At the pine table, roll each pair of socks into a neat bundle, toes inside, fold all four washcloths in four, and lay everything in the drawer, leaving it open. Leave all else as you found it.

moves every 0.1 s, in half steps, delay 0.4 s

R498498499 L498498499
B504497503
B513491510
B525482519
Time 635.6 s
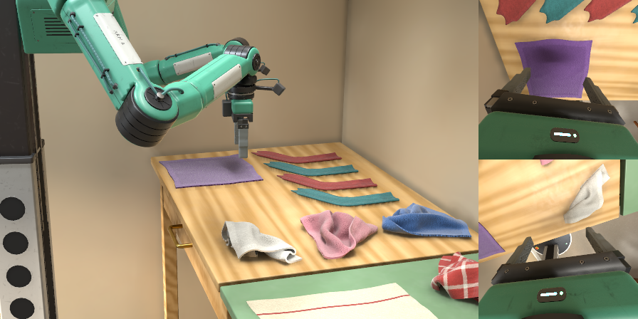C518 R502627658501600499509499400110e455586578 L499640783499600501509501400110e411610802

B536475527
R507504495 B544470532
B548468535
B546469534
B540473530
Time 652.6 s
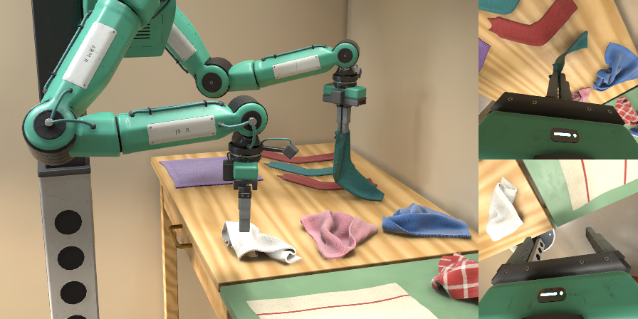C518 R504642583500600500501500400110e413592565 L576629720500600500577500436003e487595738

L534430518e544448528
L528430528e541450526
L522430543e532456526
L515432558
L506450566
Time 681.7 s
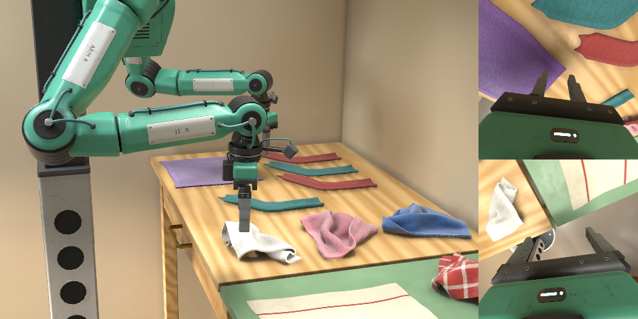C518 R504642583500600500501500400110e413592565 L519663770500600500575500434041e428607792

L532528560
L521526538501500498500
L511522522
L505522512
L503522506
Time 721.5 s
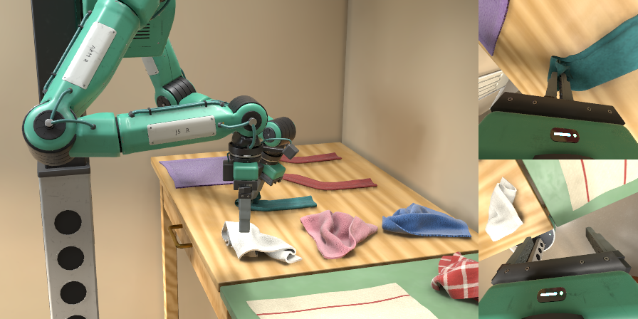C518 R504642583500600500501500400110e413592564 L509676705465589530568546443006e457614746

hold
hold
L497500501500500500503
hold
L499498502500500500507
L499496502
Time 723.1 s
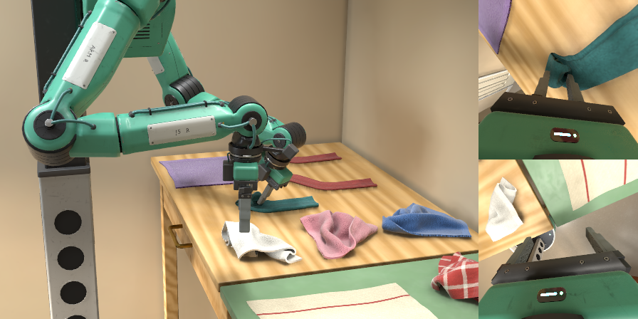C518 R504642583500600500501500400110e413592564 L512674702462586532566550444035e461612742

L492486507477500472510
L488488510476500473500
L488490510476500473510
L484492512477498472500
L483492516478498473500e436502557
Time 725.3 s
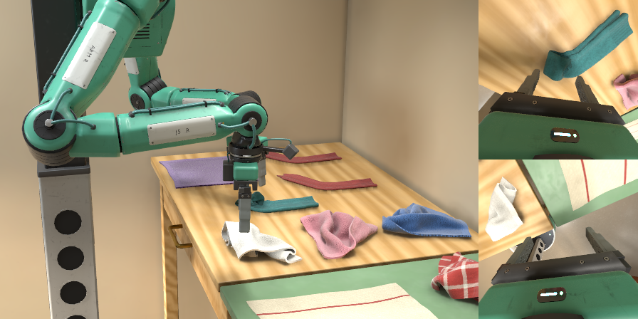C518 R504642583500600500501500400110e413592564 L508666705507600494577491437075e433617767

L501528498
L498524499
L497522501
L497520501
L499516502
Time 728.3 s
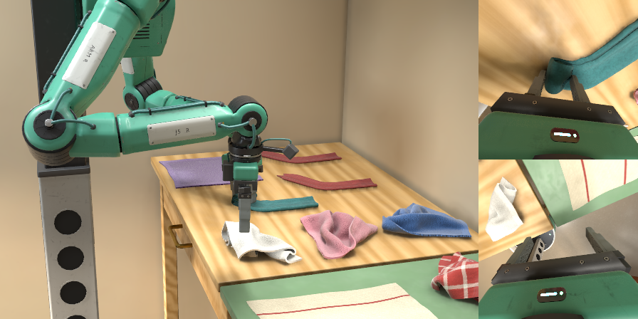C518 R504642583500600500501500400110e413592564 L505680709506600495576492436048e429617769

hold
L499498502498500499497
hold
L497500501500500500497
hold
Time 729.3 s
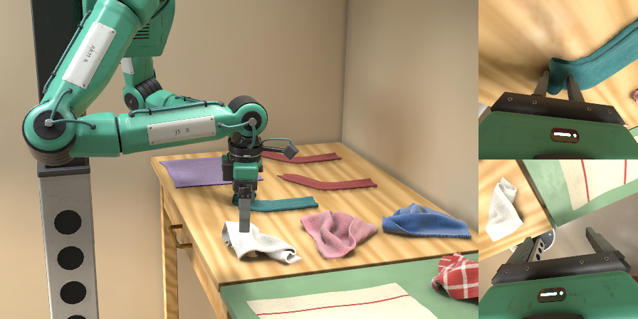C518 R504642583500600500501500400110e413592564 L505680709507600495576492436033e428617769

L497500501500500500490
L497498501500500500495
L497498501498500499497
L497498501
L497498501501500498490
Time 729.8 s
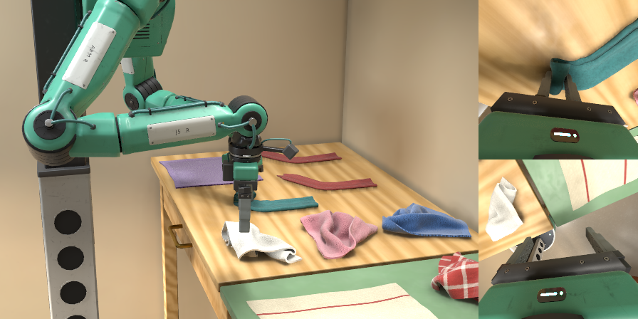C518 R504642583500600500501500400110e413592564 L505680709506600495576492436020e428617769

L497498501501500498496
L497498501500498500500
L499496502507498508497
L500496500514500516500
L501496498517500520500
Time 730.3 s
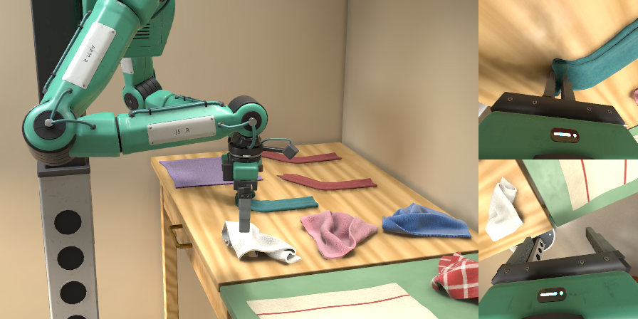C518 R504642583500600500501500400110e413592564 L505680709507600495576491436012e428617769

L499496497517500520497
L501496498517500520500
L500496500517500520500
L500496500517500520500
L498496499517500520500
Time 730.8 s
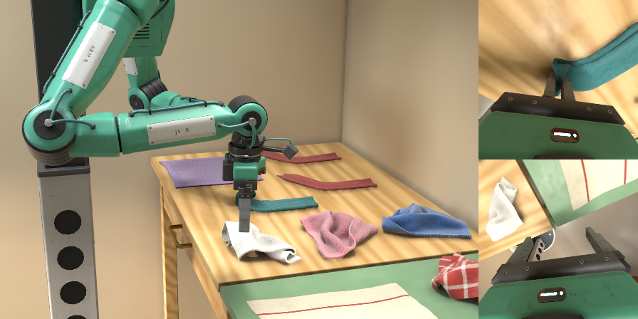C518 R504642583500600500501500400110e413592564 L505679708497600503577504436011e434617764

L498496499516502517500
L500498500516502517504
L500498500515500519500
L500496500515498519497
L500496500516500517500
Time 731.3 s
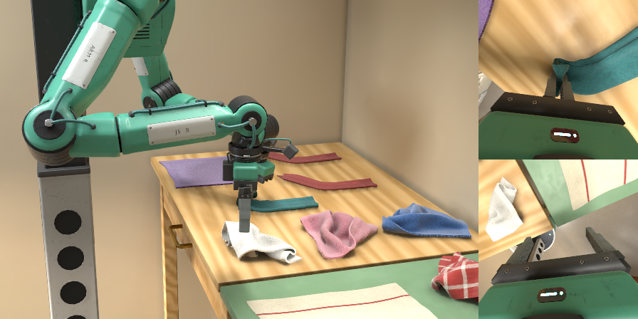C518 R504642583500600500501500400110e413592564 L505679708478596518574528439009e445617756

L500498500516500517497
hold
L497498501503500504500
hold
hold
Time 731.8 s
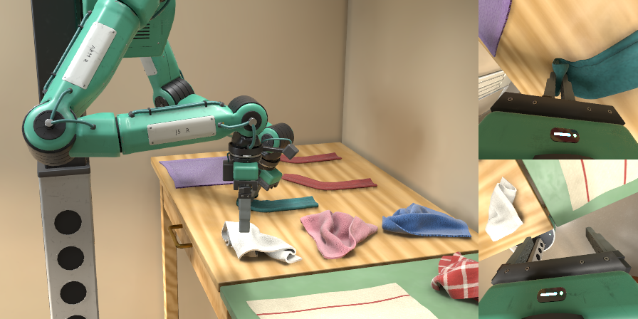C518 R504642583500600500501500400110e413592564 L506678707461586532566551445009e456614745

hold
L500498500501500498504
hold
L497498501500500500496
hold
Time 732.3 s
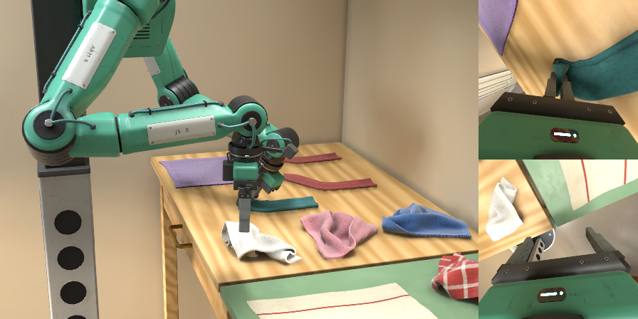C518 R504642583500600500501500400110e413592565 L506678707458584535565554446009e457614744

hold
L499500502498500499506
L499500502496500498500
L499498502497500496506e501500512
L500496500496500495500e499500511
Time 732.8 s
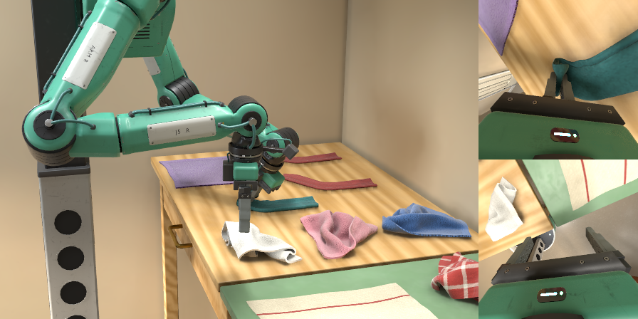C518 R504642583500600500501500400110e413592565 L506678707458584535565554447010e457614744

L501496498494500494508e495500509
L503494495493500492500
L506492494491500491508
L509490491490500488500
L513490489489500487508
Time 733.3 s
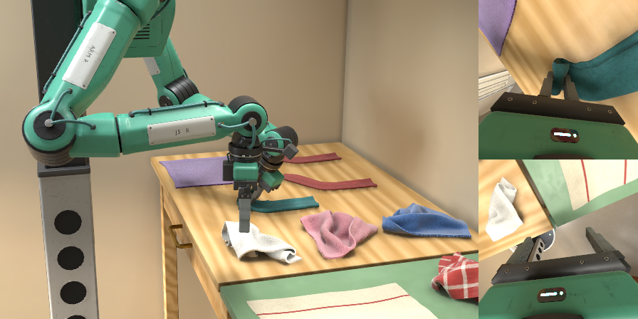C518 R504642583500600500501500400110e413592564 L506678707461586532566551445029e456614747

L514490487489500487500
L514492487490500488500
L514496487489500487500
L516498488487500486500
L515500490487500486500
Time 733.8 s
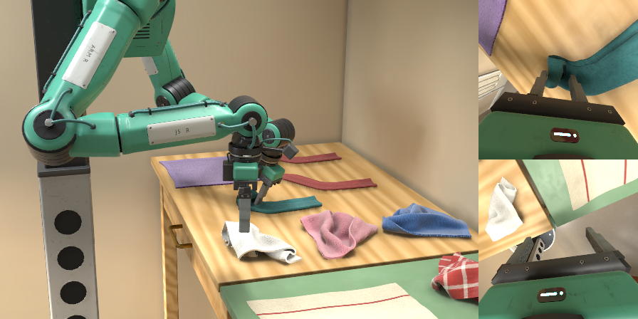C518 R504642583500600500501500400110e413591565 L509676705469591526570541442045e454614749

L513500489490500485500
L510502490490500488500
L507504490493500492500
L506506494495500493500
L505506496493500492505
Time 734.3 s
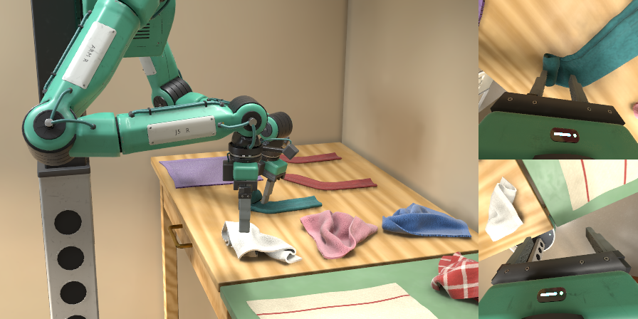C518 R504642583500600500501500400110e413592565 L514675701481597515575524438045e451615751

L504498497491500491500
L500488500491500491505
L500478500493500492500
L500470500492500489504
L500460500492500489500
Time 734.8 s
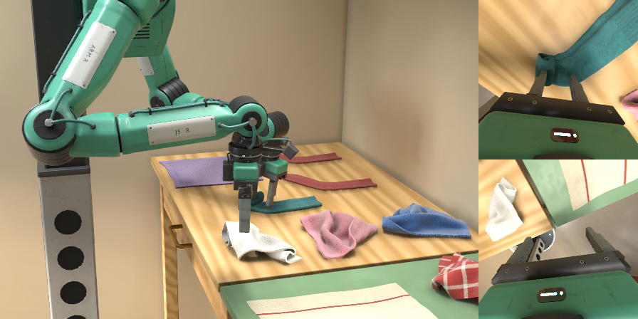C518 R504642582500600500501500400110e413592565 L516677699489599508576513436050e449616752

L499458502493500492500
L499470502496500495500e498500512
Le502498508
hold
hold
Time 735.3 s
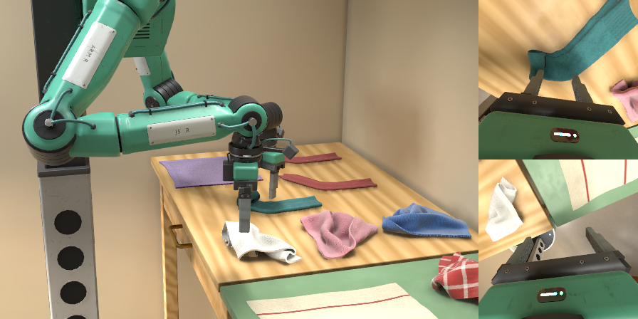C518 R504642583500600500501500400110e413592565 L517669699498600501577502436059e444617756

hold
hold
hold
hold
hold
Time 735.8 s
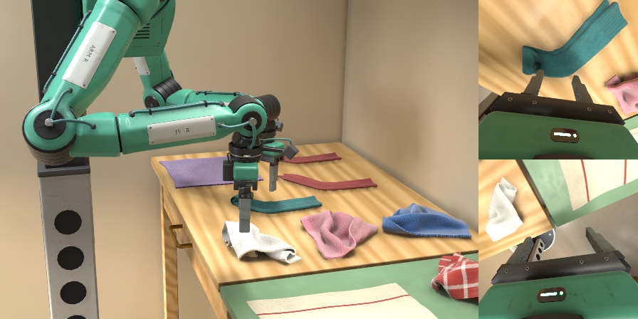C518 R504642583500600500501500400110e413591565 L517667699500600500577500436059e445616757

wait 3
L499464515500500500497
L498430529
L498416533
L497424530
L498452521500500500500
hold
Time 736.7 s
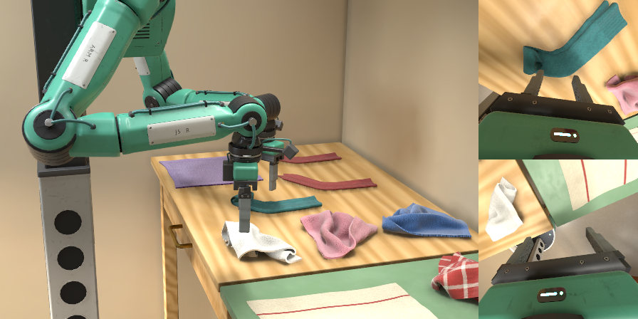C518 R504642582500600500501500400110e413591565 L517662701500600500577500436056e445616759

hold
hold
hold
hold
L520502506493500471500e477500531
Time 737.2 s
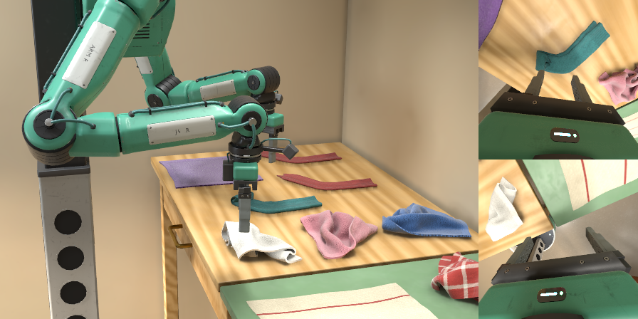C518 R504642583500600500501500400110e413591565 L517649706500600500577500436056e446615762

L542502511485500442500e448500556
L545488513485506431500e434498565
L538468509487512427500e433494562
L529452504493520428500e438488562
L521442502500526432500e446484560
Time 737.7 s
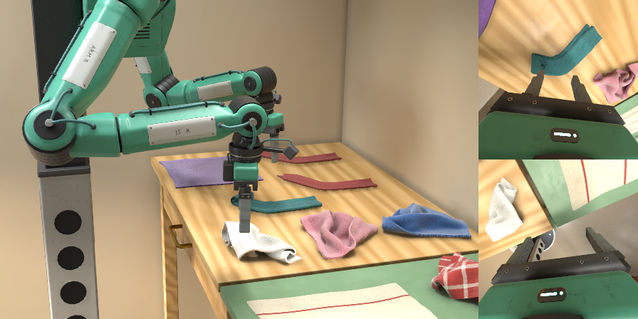C518 R504642582500600500501500400110e413592565 L522650706520598495575482436056e441615768

L513438500510530435500e455482555
L505438498518534437500e465482549
L499442497526534442500e475482543
L494450494534532448500e483482536
L494460494543530453500
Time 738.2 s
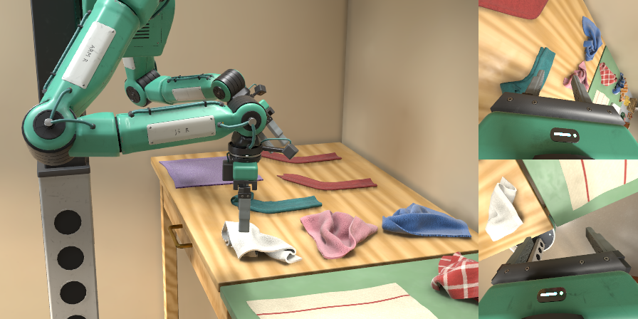C518 R504642583500600500501500400110e413592565 L529640708567572484541445427056e428613780

L497466496549528454500
L499472497551526455500
L498478499554522458500e509488521
L500480500556518459500
L504482502557516460500
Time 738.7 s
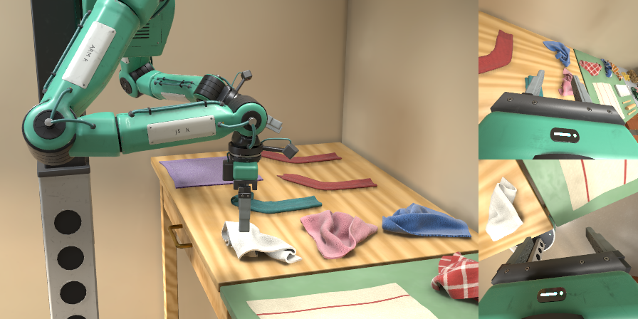C518 R504642583500600500501500400110e413592564 L529626706590537476487470406056e422608792

L504486500558514463500
L504484500558510463500e521490511
L506484501559508461500e524490510
L506484501561508462500
L506486501561506462500
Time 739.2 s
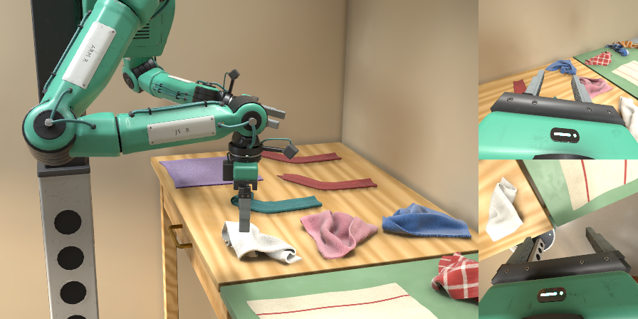C518 R504642583500600500501500400110e413592564 L530621706595518473469524408056e424605796

L508484502559504461500
L506484501559502461500
L506484501559500461500e524492506
L505484498559498461500e526492507
L505484498559498461500
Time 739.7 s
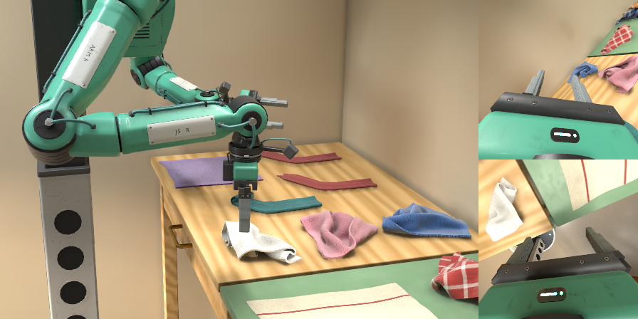C518 R504642583500600500501500400110e413591565 L533617706596499471484582445056e431603799

L505484498559496461500
L504486500559494461500
L504486497559494461500
L504488497555494464500
L503492499535496478500
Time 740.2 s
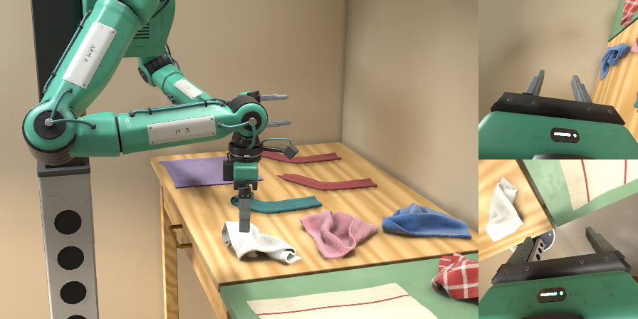C518 R504642583500600500501500400110e413592565 L535613706593482467518598498056e436601800

hold
L497498501501500498500
hold
hold
hold
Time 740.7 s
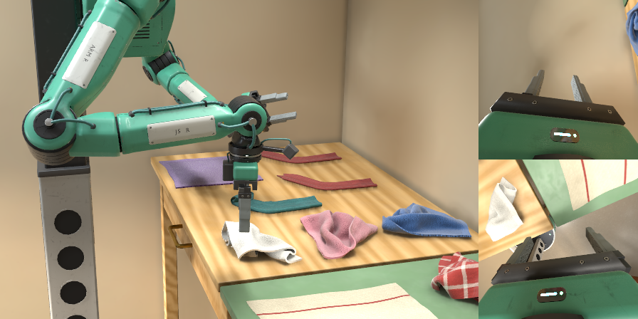C518 R504642583500600500501500400110e413592565 L536611705589474462540585535056e439600801

hold
L505496498524496485500
L511492497548494469500
L514490496558492463500
L513492498557490460500
L513492498557490460500
L512494499556488462500e520490506
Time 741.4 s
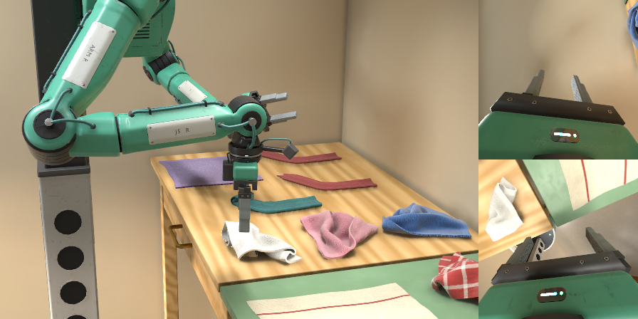C518 R504642583500600500501500400110e413592565 L537610705587472460545577546056e441600801

L511494501556486462500
L511496501556486462500
L512496504556484462500
L512496507556482462500
L511498508555480464500
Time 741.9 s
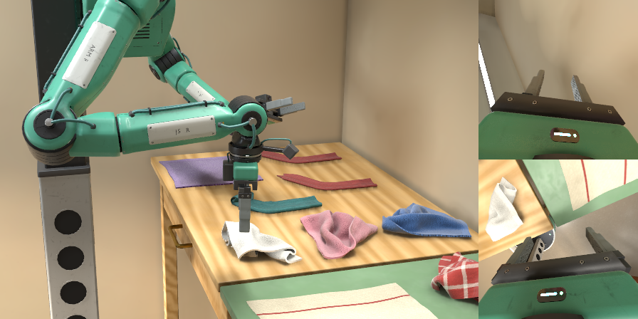C518 R504642583500600500501500400110e413592564 L541609704581466451557523579056e445598802

L511498513555480464500
L510500515555478466500
L511500517555476466500
L509500521555476466500
L509500525556474466500
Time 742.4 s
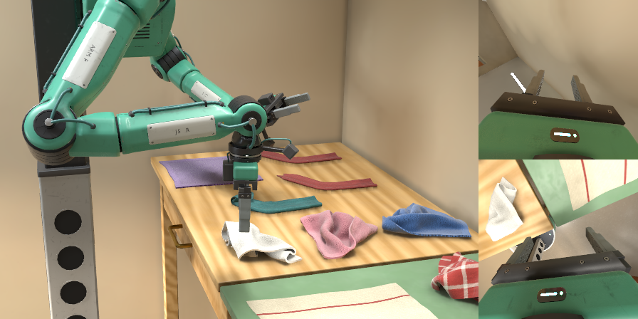C518 R504642583500600500501500400110e413592565 L545608706578467446540460582056e445598802

L508502527557474469500
L506502531556474471500
L506502535558472472500
L504502539558472472500
L503500540558474472500
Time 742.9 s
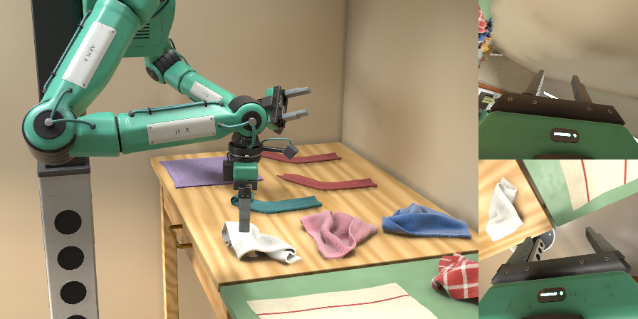C518 R504642583500600500501500400110e413592565 L548609710579470447508419558056e440599801

L502500544560474473500
L500502547559474475500
L497502548559474475500
L495500552559474475500
L494498554561472476500
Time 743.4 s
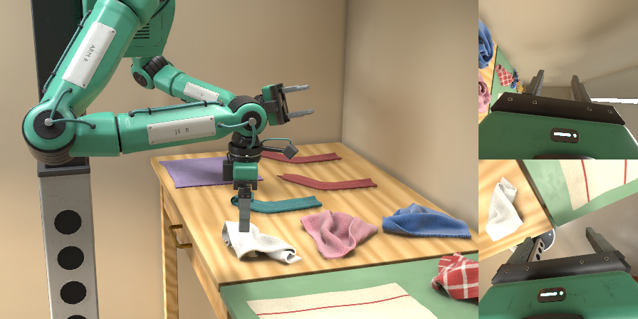C518 R504642583500600500501500400110e413592565 L550610721585477453474403499056e427604798

L492498557561472476500
L491500559560474477500
L489502560560474480500
L488502557557474483500
L490502536535484489500
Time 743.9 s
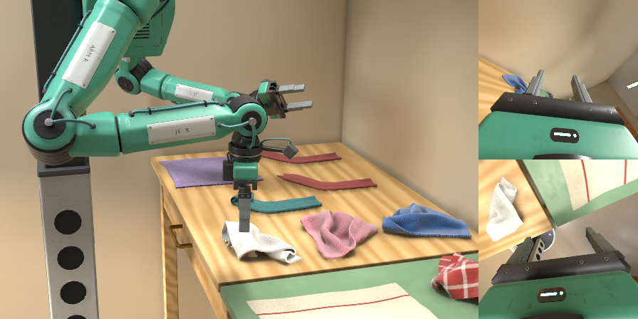C518 R504642583500600500501500400110e413592565 L550610735591481463462428442056e415607792

L495500513
hold
L500498500500498500500
hold
hold
